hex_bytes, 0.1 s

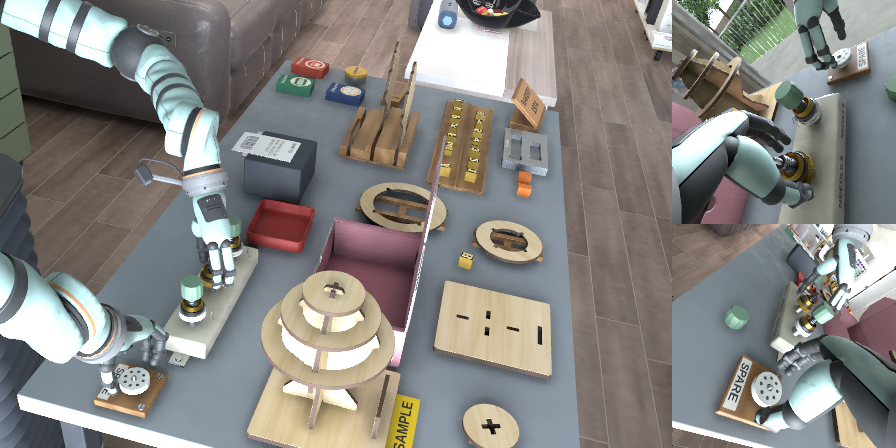R -191 687 597, 0 100 0, 52 0 85, 51, tips 12 8 104, 20 71 106, 5 71 105. L -117 664 780, 0 100 0, -52 0 85, 50, tips 13 -8 104, 20 -70 105, 5 -70 105. Camera 732, 6 58 81, 99 -10 0

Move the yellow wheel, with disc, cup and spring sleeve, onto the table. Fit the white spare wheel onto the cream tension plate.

8068067FF8008008005CC8008008008008008008008008007F980D7FE800800800614800800800800800800800800800
